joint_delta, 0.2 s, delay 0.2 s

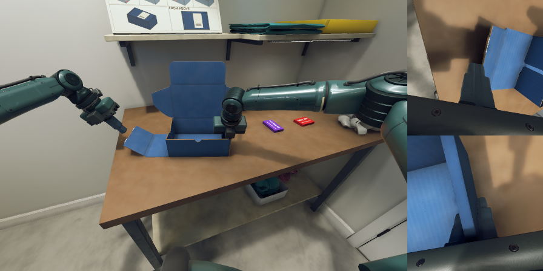R joints 105 34 -112 91 84 -68 67, 568 -172 24, 33 -5 -94, -14 -99 1, 9. L joints 97 36 -97 54 119 -77 10, 625 225 76, 11 -44 -89, -14 -89 43, 0. Torso joints 248. Base. Head -9 36. Camera 115 -13 391, 80 -12 -59, -15 -99 0

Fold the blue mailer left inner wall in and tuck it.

R497500497503491508506498 L479501501511490522502502 B500500500
